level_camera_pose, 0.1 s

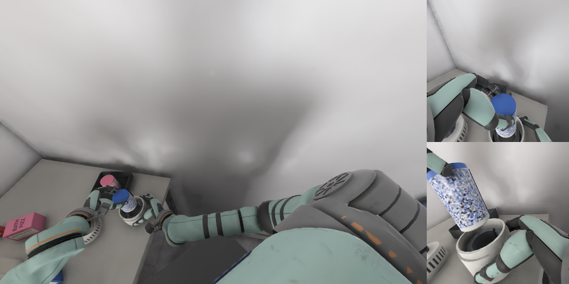R -264 633 218, -90 42 -7, -8 0 100, 81, tips 12 -8 104, 18 86 105, 4 85 106. L -279 503 214, 42 79 45, 73 0 -68, 42, tips 13 -11 104, 18 -66 105, 3 -66 105. Base. Camera 1460, 2 75 67, 100 -3 0
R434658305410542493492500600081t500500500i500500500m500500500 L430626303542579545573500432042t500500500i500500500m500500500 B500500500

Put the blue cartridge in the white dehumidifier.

R434658305410542493492500600067t498545499i500478503m499478499 L430629304544580542570500428027t501483497i500510499m500506499
